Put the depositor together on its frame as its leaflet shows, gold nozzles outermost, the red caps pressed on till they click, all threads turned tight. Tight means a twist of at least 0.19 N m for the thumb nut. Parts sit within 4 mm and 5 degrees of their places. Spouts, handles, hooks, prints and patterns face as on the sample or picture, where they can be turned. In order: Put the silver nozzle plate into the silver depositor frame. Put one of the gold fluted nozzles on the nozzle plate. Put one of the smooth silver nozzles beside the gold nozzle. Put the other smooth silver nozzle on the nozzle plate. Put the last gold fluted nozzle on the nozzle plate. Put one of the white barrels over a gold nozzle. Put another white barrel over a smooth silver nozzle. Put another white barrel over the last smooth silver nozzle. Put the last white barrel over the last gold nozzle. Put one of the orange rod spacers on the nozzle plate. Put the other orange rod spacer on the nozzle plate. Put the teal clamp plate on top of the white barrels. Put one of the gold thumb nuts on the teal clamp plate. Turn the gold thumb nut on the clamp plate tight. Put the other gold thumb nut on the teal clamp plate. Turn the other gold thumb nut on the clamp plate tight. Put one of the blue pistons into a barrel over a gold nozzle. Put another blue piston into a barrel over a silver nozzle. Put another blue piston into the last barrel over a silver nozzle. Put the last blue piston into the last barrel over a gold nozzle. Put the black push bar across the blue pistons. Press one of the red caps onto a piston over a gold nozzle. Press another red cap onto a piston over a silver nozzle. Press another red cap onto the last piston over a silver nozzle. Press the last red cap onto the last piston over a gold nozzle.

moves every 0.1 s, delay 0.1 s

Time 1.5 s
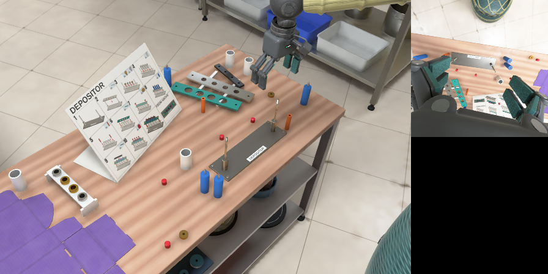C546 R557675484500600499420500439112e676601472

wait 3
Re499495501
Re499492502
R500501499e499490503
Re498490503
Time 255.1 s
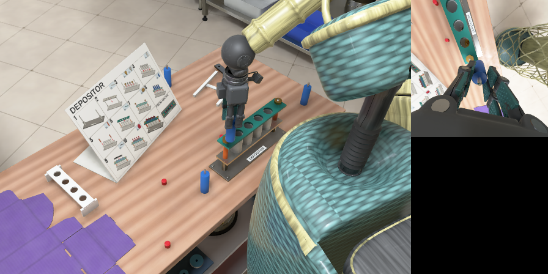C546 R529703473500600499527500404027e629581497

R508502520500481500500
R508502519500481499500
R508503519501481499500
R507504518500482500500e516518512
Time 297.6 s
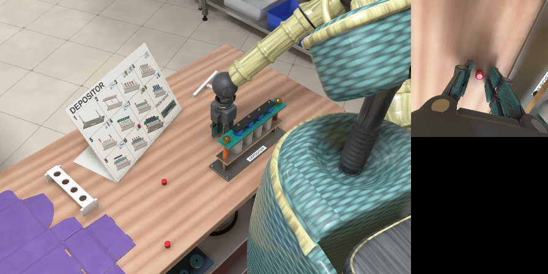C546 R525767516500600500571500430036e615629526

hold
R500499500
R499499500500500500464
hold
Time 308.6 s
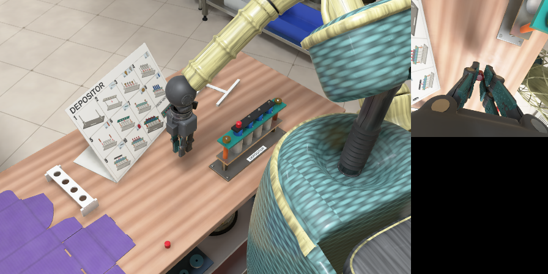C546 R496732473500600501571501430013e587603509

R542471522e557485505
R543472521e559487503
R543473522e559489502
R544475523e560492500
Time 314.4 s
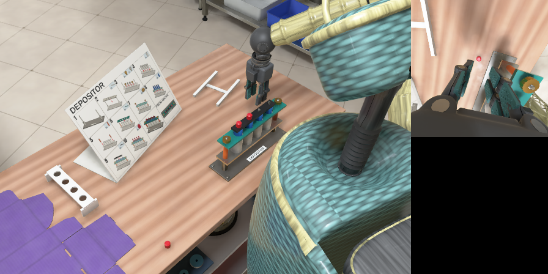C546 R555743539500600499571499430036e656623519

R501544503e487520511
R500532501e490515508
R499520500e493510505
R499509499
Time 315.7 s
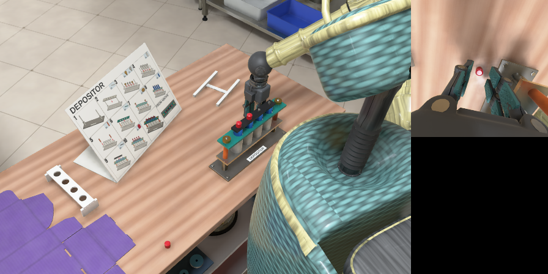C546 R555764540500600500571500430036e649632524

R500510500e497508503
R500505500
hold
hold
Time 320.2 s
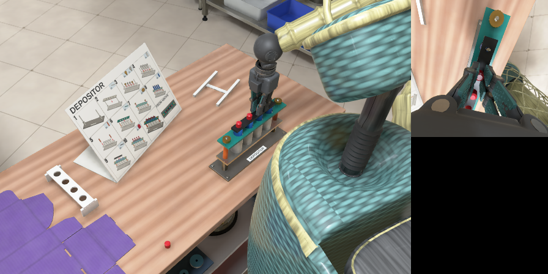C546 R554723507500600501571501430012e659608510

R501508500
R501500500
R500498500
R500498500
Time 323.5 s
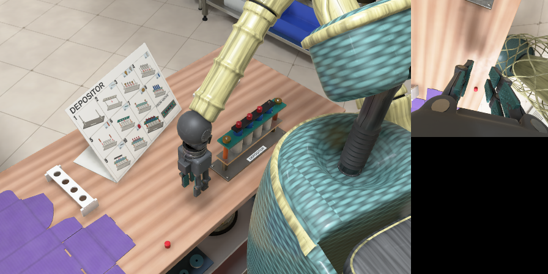C546 R499735429501600501571500430036e562595491

R472524461e450515474
R473525462e452517473
R475528464e455520473
R478531469e460525479
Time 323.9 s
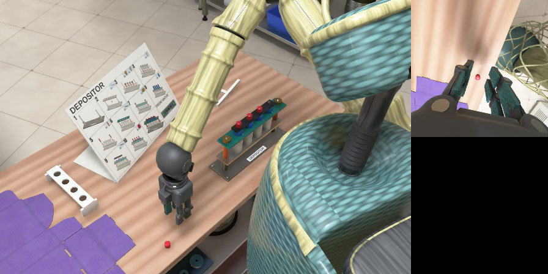C546 R488746412501600501571500430036e540603479

R483532476e468539497
R489527486e481544513
R495520494e492538518
R499510498e498521512
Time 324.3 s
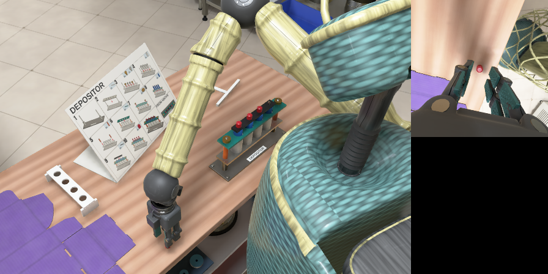C546 R482757405501600500571500430036e531620481

R500503499
hold
hold
hold
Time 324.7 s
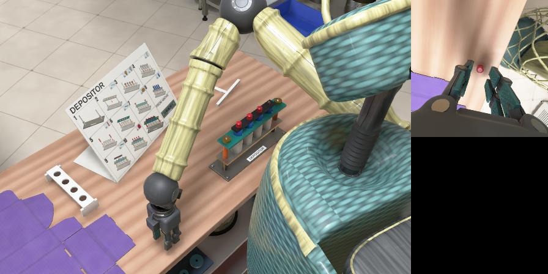C546 R482758405500600500571500430036e531621482

hold
R501500500
hold
hold
hold
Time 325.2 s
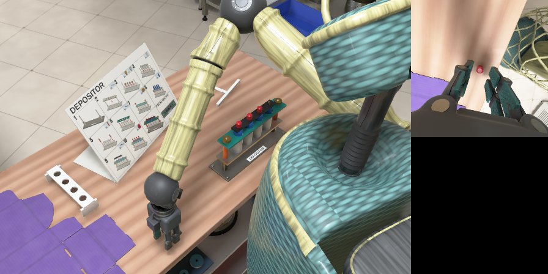C546 R482758405500600500571500430036e531621482

R500506500e500509506
R500512500e498519509
R501517500e498528513
R500517500e499533516
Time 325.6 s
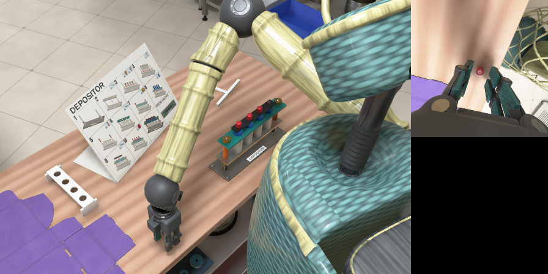C546 R483763405500600500571500430036e530629486

R500514499e500530514
R500510500e501521510
R500505500
hold
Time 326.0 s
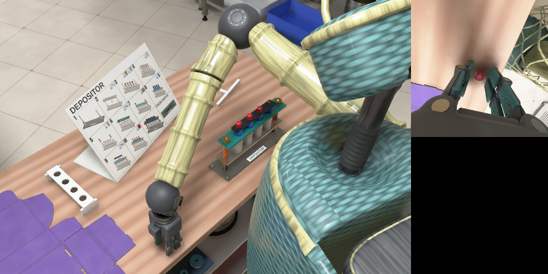C546 R483767405500600500571500430036e530638490

hold
R500500500500500500464
hold
hold
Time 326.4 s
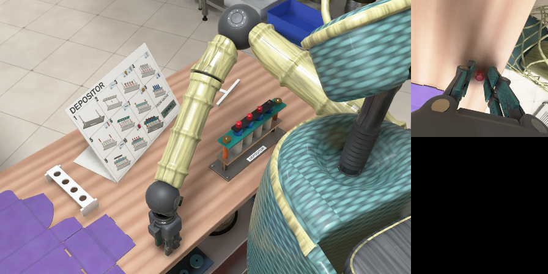C546 R483767405500600500571500430013e530638490

hold
hold
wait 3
R500492499
R500482500
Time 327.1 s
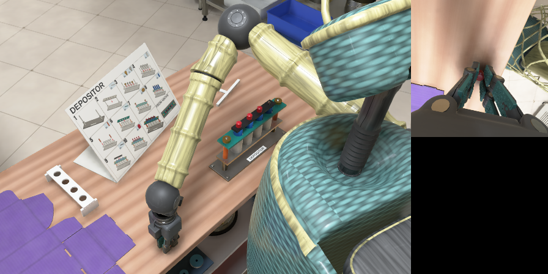C546 R483767405500600500571500430013e531637490

R502475502e511485506
R505471505e516484510
R511470515e525480516
R518471526e535479523
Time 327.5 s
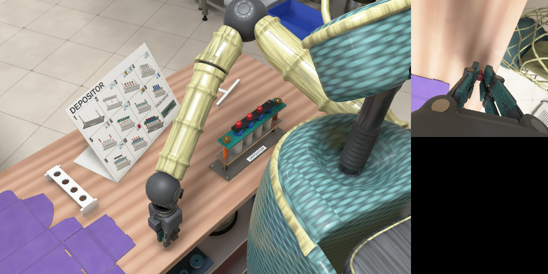C546 R484755407500600500571500430013e538629494

R524472533
R527474538
R528476539e551481527
R528477539e553485526
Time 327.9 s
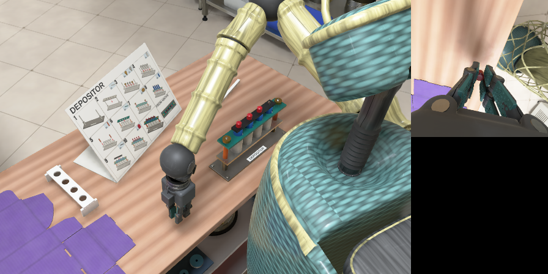C546 R495744422500600500571500430013e558620505

R528478539e554485523
R528478539e556486520
R528479540e558488518
R528479541e559489516
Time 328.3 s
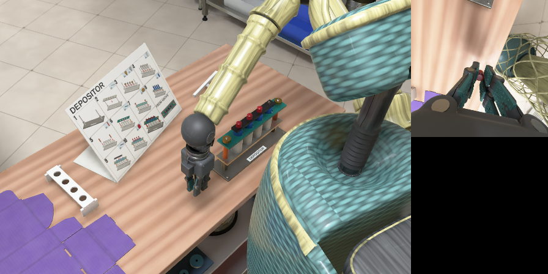C546 R507734438500600500572500430013e583614514

R529480540e560491513
R528480540e561493510
R528481540e561495507
R529481541e561497505
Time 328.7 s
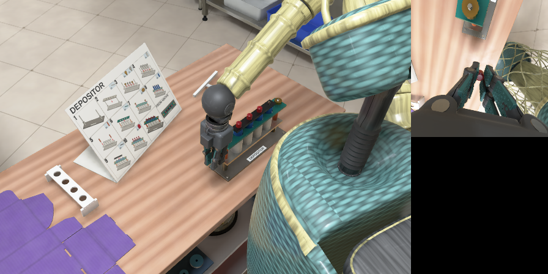C546 R519725456499600500572500430013e611611518

R529481541e561499502
R528482541e559501500
R528482541e557503497
R529483542e556504495
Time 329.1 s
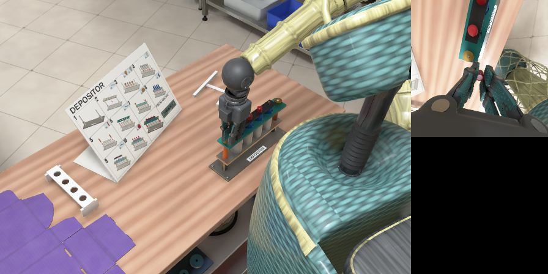C546 R532717474499600500572500430013e637612518

R529484543e553506493
R529485543e551509492
R529487542e547510491
R530489543e545511490
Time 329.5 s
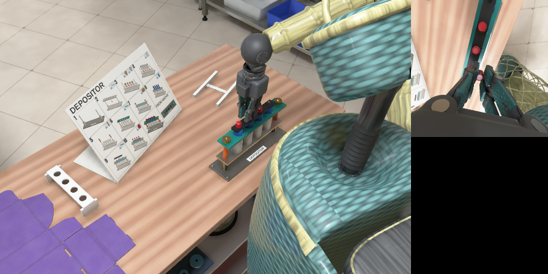C546 R545710492499600500572500430013e661616514

R530493543e541514491
R529499543e536516492
R527509540e529518494
R522517533e519518497
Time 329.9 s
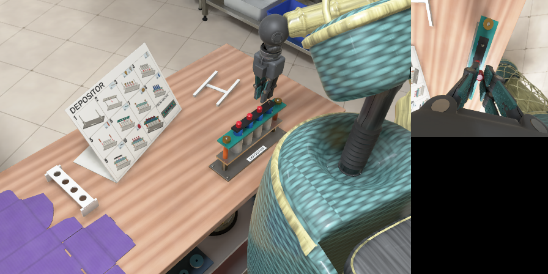C546 R558708510499600500572500430013e677623510

R513520519
R505517509
R500510502
hold
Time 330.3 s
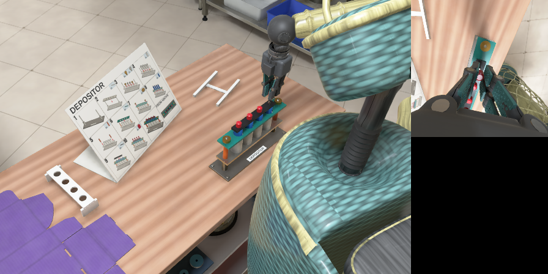C546 R563716517500600500572500430013e680627511

hold
hold
hold
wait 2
R499500499
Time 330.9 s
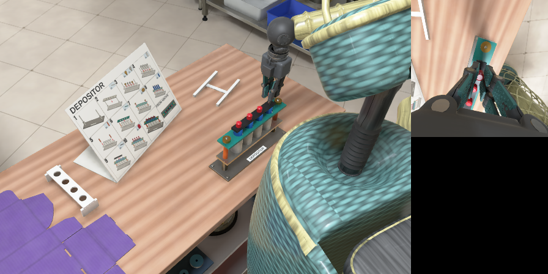C546 R563716517500600500572500430013e680627511

hold
hold
hold
R499506500
R499511499
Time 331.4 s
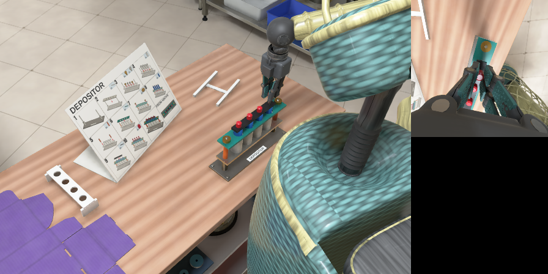C546 R563717517500600500572500430013e679627511

R499512499
R499510500
R500509500
R500509499
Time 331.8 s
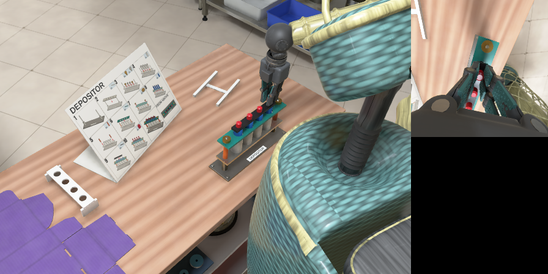C546 R563722517500600500572500430013e678629512

R500509499e498508503
R500510500
R500513500499500500500
R500517500
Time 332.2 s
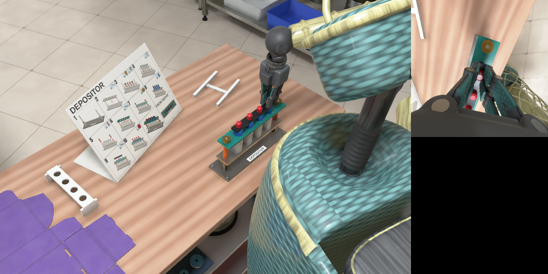C546 R563723516500600501572501430013e678630513

R500517500
R500517500
hold
hold
R500507501
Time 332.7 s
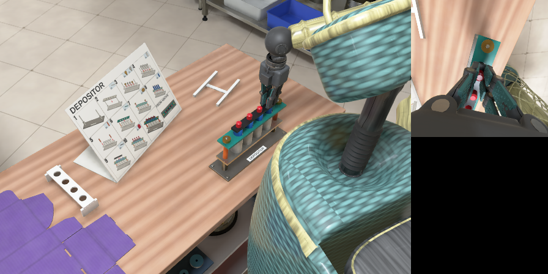C546 R563724516500600500572500430013e678630513

R500500500
R500498500
hold
hold
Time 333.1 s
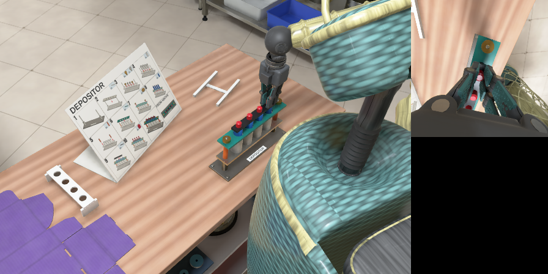C546 R563723517500600499572500430013e678630513

hold
hold
R500498500500500500519
hold
hold
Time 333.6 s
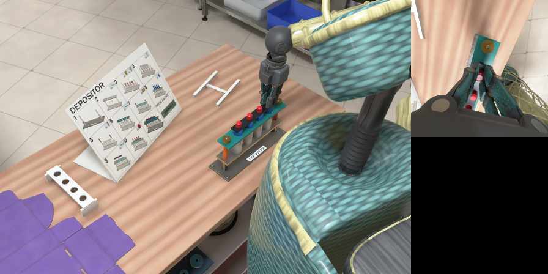C546 R563723517500600500572500430016e678630512

hold
hold
hold
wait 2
R499494499
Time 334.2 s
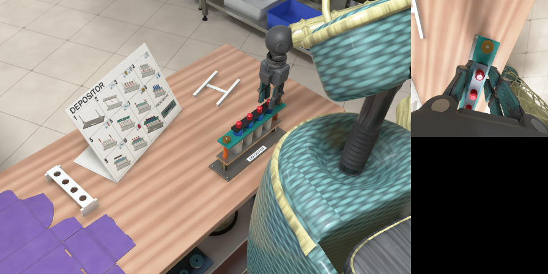C546 R563723517500600500572500430032e678629512

R500486499500500500540
R500476499500500500540e504493495
R500469499500500500540e504493494
R499462500500500499540e504488493
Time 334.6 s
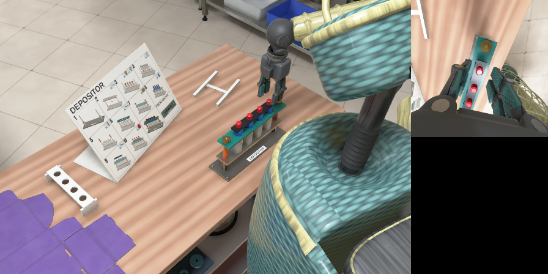C546 R563713517500600500572500430068e680627510

R499458500500500499540e504486492
R499458499500500500537
R500464499
R500474500
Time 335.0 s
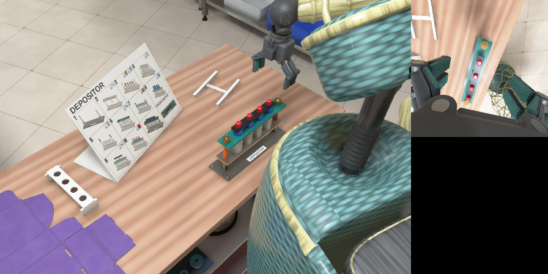C546 R563696517500600500571500430112e682621507

R499484500
R499492500
hold
hold
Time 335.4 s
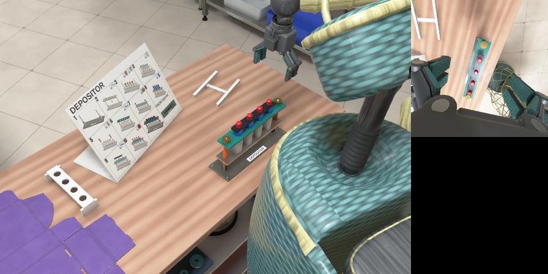C546 R563692517500600500572500430112e682619506

hold
hold
hold
hold
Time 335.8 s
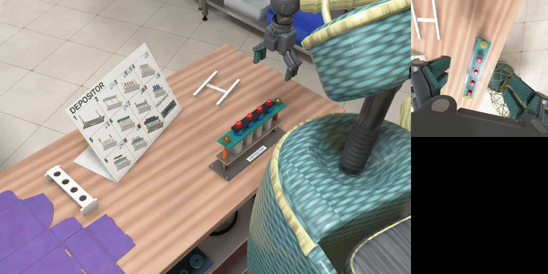C546 R563692517500600500572500430112e682619506

hold
hold
hold
hold
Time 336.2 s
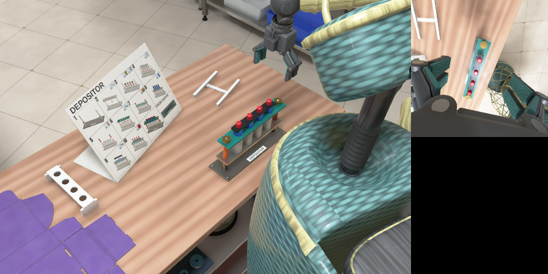C546 R563692517500600500572500430112e682619506

done
